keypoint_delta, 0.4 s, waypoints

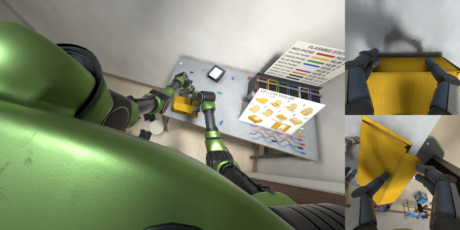R 152 840 386, -9 99 -11, 27 -8 -96, 55, tips 0 -37 146, 12 35 146, -12 35 147. L 130 940 536, 1 100 3, 93 0 -37, 99, tips 0 59 145, 12 -57 147, -12 -58 147. Base. Head 30 69. Camera 1815, 0 93 36, 100 0 0

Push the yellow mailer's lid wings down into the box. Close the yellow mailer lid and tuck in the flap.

R489500504500499494499500503t500501500i500500500m500500500 L500500500504500499495500502t500500500i500500500m500499501 B500500500 E500500
